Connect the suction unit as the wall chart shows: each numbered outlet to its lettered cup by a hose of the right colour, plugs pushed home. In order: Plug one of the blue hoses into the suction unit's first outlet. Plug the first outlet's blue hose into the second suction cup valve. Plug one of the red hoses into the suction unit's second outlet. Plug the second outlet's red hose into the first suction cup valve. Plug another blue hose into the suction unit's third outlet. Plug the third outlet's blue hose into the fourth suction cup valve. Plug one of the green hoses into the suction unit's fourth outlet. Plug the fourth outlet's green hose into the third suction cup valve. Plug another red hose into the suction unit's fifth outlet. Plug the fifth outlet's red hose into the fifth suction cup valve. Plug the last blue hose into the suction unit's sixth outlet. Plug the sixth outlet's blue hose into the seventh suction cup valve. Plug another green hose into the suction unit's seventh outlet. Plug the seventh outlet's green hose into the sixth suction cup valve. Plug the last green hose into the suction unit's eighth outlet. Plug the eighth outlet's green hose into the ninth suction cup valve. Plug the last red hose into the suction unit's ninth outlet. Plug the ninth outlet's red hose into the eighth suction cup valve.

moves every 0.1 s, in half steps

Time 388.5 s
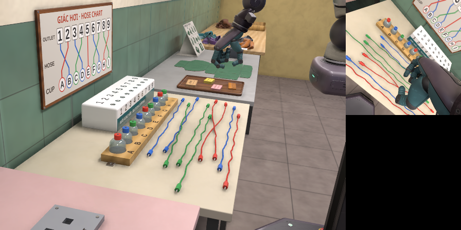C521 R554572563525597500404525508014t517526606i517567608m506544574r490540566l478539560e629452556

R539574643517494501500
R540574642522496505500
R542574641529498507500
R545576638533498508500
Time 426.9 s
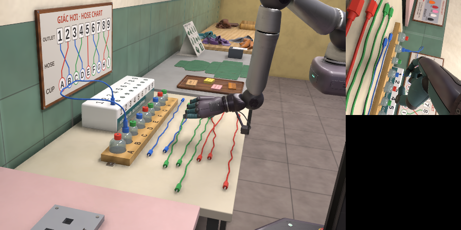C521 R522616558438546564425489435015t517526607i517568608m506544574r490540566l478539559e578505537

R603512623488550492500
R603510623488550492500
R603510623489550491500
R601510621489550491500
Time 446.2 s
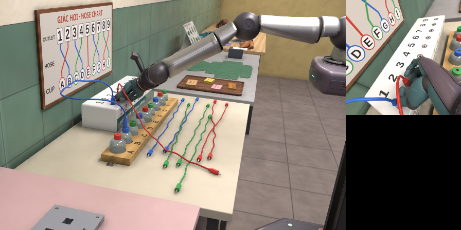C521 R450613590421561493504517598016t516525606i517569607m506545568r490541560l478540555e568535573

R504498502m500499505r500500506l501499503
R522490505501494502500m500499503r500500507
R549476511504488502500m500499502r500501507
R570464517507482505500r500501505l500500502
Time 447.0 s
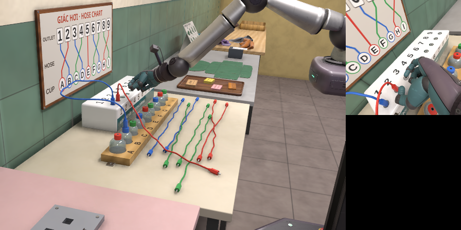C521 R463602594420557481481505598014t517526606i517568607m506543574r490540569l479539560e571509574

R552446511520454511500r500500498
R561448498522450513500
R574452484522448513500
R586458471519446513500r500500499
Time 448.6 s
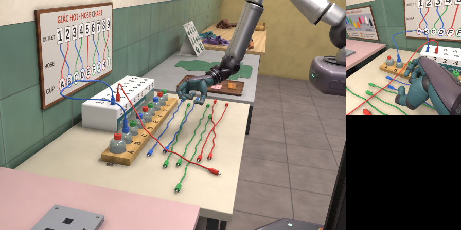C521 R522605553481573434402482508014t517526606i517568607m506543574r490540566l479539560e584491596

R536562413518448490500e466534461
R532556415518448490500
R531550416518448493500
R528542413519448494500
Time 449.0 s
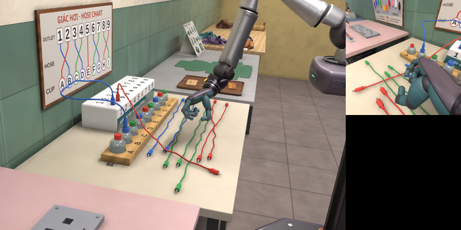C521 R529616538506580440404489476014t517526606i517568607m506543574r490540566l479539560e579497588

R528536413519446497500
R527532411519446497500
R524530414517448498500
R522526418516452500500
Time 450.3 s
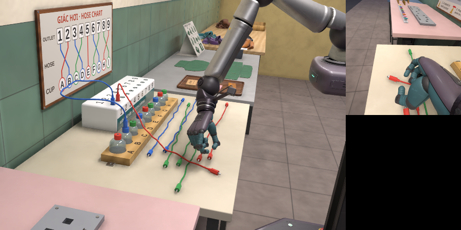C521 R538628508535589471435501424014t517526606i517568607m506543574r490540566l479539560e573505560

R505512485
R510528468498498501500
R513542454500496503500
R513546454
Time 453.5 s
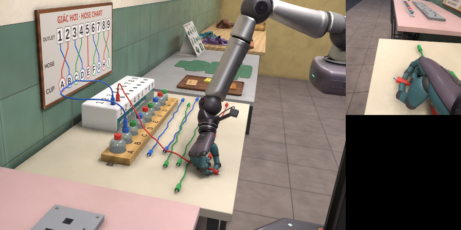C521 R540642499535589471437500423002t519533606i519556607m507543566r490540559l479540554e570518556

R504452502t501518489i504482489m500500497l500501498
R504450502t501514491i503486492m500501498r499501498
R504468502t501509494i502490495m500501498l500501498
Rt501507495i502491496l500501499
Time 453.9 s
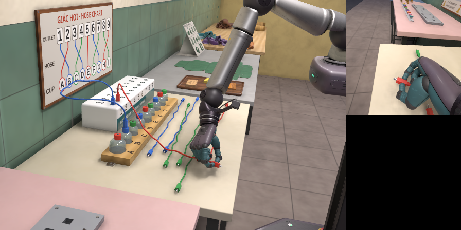C521 R541635499534589471437500423002t518533607i519556607m507544563r490541557l478541551e571512556

R501496502m500501499r500501499
Rr500502499
hold
hold
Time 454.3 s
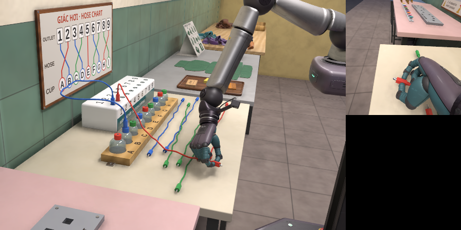C521 R540635499535589471437500423003t519533607i520557608m507545562r490543556l478541551e571511556

hold
R501474502500498503500
R500446500501496507500t500508495i501489494
R493410492502492517500
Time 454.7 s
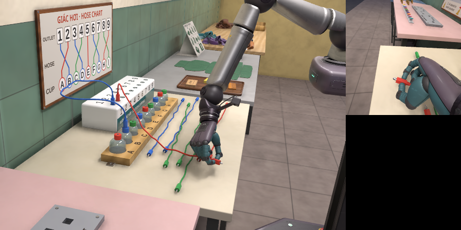C521 R540632499534590472437499422003t519533607i520557608m507545562r490543556l478541551e572508556

R484392485502488527500
R472394474500484537500t500510495i500488493
R462406464501480544500t500508495i499489493e526444509
R452418457503480550500
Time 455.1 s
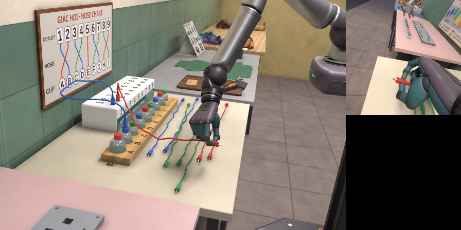C521 R536616496520594474444490418003t519533607i521557608m507545562r490543556l478541551e578495556

R447422453506480553500t501508495
R446424452509480553500
R444424453509482553500i502490494
R442428460510484552500
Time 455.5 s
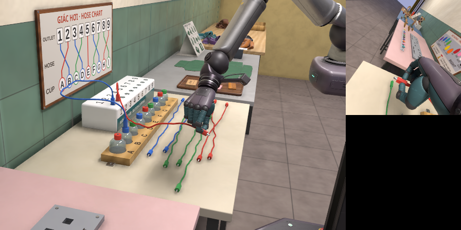C521 R526603488493598479460478411003t519533607i518556608m507545562r490543556l478541551e581489556

R441438471511486553500t501509495i503489493
R439452487513486555500t501511494i503487492
R434468503514488554500t501514492i502485489
R433494529516494552500t502516491i498483488
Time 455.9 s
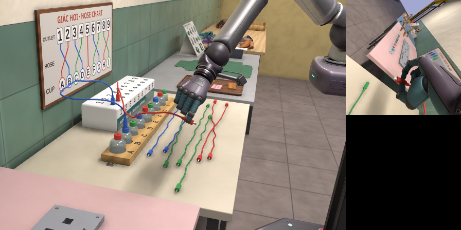C521 R514593483464592484476474407003t519533607i522556608m507545562r490543556l478541551e582487557

R435518550519500552500t502517489i503481486
R438542572521506553500t502519488i505480486
R444554582523512551500i505480485
R448560587526518549500
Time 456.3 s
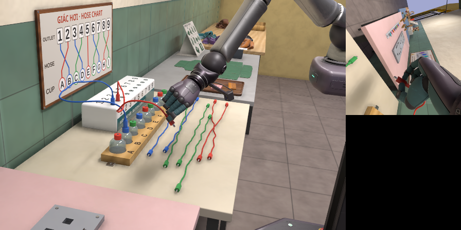C521 R501596492438578493483478404002t520533607i518556608m507545562r490543556l478541551e582491548

R449556585529522549500
R437552580530522548500
R418548576531518545500
R397542564525514539500
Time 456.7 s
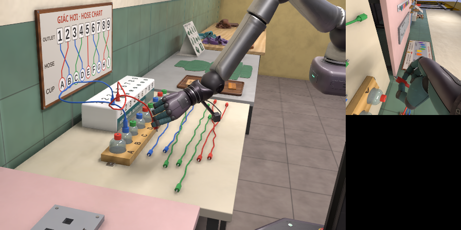C521 R490605507419558513476489404002t520534607i518556608m507545562r490543556l478541551e580502535

R385532554520508533500
R392522540512504524500
R405514531509500516500
R429508521506500510500
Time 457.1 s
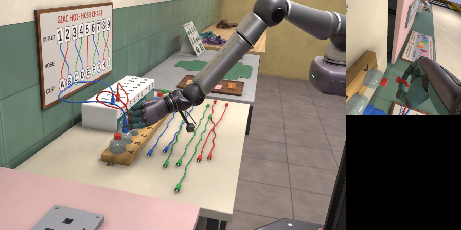C521 R468611517411539524473495404002t520534607i518556608m507545562r490543556l478541551e575519535

R449504515504498507500
R472502508
hold
Rt501515491i504483488
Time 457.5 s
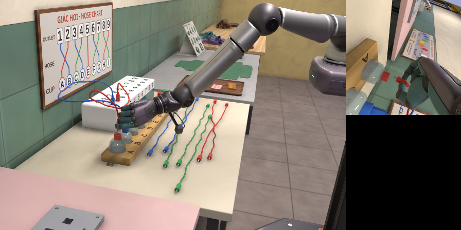C521 R461611519410536524473496404002t520534607i518556608m507545562r490543556l478541551e573525537

Rt500511494i503487491m500500499r500501499l500501499
Rt500507496i502490493
hold
hold
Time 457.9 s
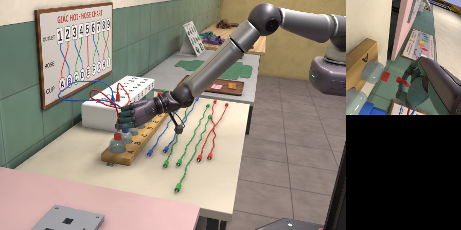C521 R461611519410536523474496404002t520533607i518556608m507545562r490544555l478542550e573525537

hold
R504498502510498505500
R504500502518496508500
R503502500526494512500
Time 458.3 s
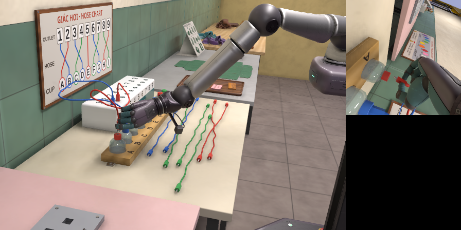C521 R461612519409533524475500403003t520533607i518556608m507545562r490544555l478542550e573526536

R501502502528494511500
hold
R501500502508498503500
hold
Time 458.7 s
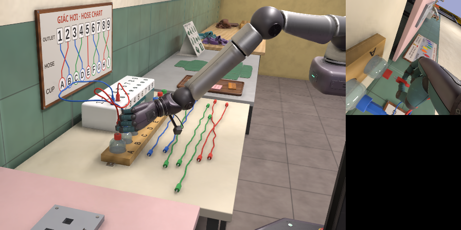C521 R461612519407526525477511403003t520533607i518556608m507545562r490544555l478542550e574527534

R503498503
hold
hold
hold
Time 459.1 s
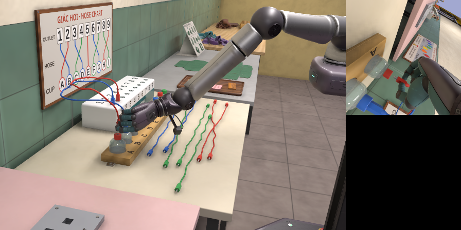C521 R461612519407526525477511403003t520533607i518556608m507545562r490544555l478542550e574527534

hold
hold
hold
hold
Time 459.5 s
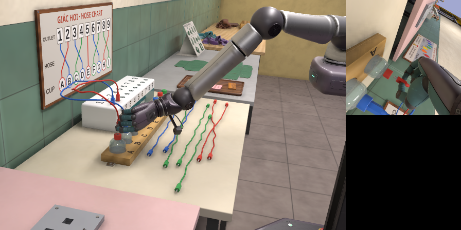C521 R461612519407526525477511403003t520533607i519556608m507545562r490544555l478542550e574527534

hold
hold
hold
Ri503489492m500500501r500500501l501499501
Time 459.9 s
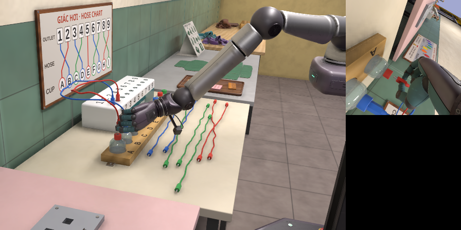C521 R461612519407526525477511403003t520533607i519556608m507545562r490544555l478542550e574527534

hold
hold
hold
hold
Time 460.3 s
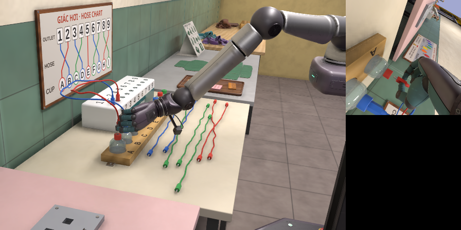C521 R461612519407526525477511403003t520533607i519556608m507545562r490543556l478542551e574527534

hold
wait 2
R501498502501500502500
R498502501503498503500
R498504501
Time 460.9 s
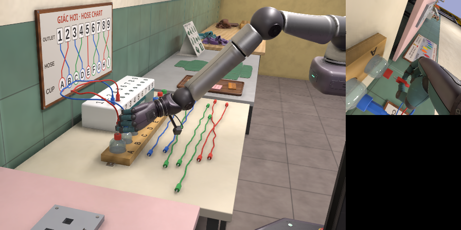C521 R461612519406525525477511403003t520533607i519556608m507545562r490543556l478542551e574528533

R498506501
R500506503500500503500
R501506502
R501506502
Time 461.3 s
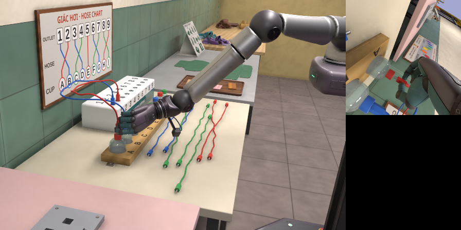C521 R460614519406524525478511403003t520533607i519556608m507545562r490543556l478542551e574530534

R503506500
R503506500
R504506502
R504508502t500509496i503487491
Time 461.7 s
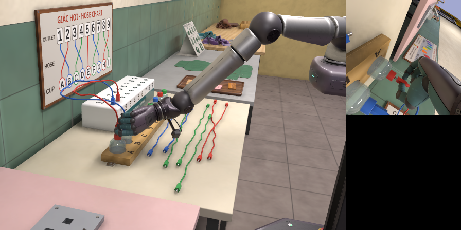C521 R460614519406523525477511403003t519533607i519556608m507545562r490543556l478542551e574531534

R503508503t500511494i503485489
R503496503t501514493i504483488
Rt501515492i504483487
hold
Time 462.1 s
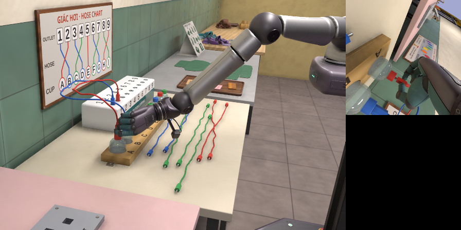C521 R460615519406523525477511403003t519533607i519556608m507545562r490543556l478542551e574531534

R504498502
hold
hold
Rt500512494i503485489
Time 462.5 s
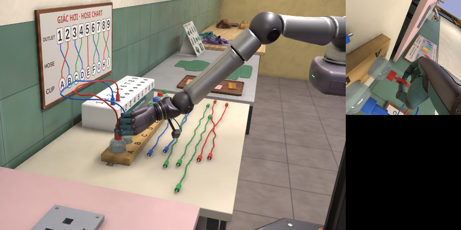C521 R460614519406523525477511403003t519533607i519556608m507545562r490543556l478542551e574531534

Rt500507496i503489492m500500499r500500499l500501499
R504502505496500501500t500509496i503487491
R504504505493500504500t501512494i504485489m499500500
R504508505493500504500t501514493i504484488m500500501l500500501
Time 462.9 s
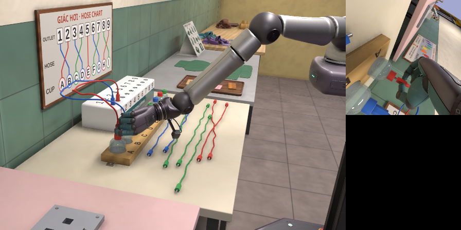C521 R460615519406523524477509403003t519533607i519556608m506545562r490543555l478542550e574532534

R504510505494500502500t501516491i504482486r499500501
R504512505496500501500t501518490i505480484
R505516506494500500500t502519489
R505518506
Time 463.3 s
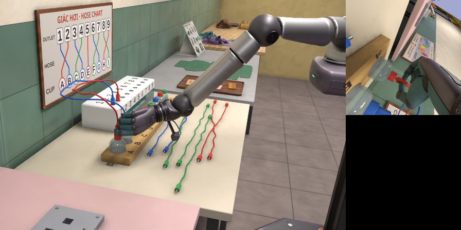C521 R460615519405522523477505403003t519533607i519556608m507545563r489543556l478542551e573533535

R505518503
R505520503
R505522503
R504520505
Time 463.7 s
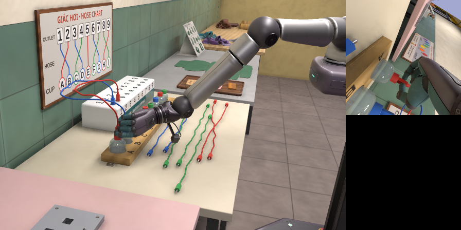C521 R460617519405523523477504403003t518533607i519556608m507545563r489543556l478542551e573535536

R505518503
R504520505
hold
R501498502500500500500t503520487i505480486
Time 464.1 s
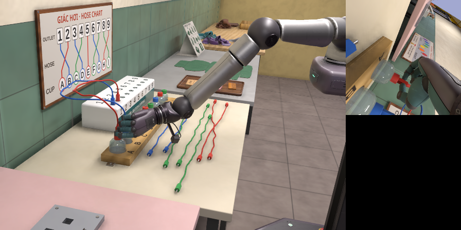C521 R460617519405522523477504403003t517533607i519556608m507545563r489543556l478542551e573536536

R503498503
hold
hold
hold
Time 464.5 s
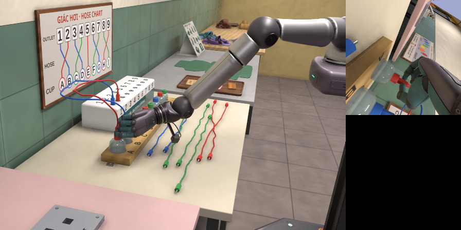C521 R460617519405523523478504403003t517533607i518556608m507545563r489543556l478542551e573535536

hold
R504498505502500499500t502515492i503485491
R504496505t501504498i501495498
Rt500499500i500501500
R507496502t500496501i500503499
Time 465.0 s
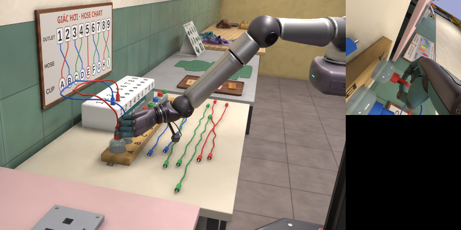C521 R460617519406523523478505403004t517533607i518558609m507545563r489543556l478542551e573534535

R527492495498502501500t500494501i499506499
R555488487498504501500t499491500i498512499m500499505r500500503l500499501
R593482476496510501500t500496499m500499506r501498506l500498503
R621480470493516498500i500505500m500500506r501496505l501497506
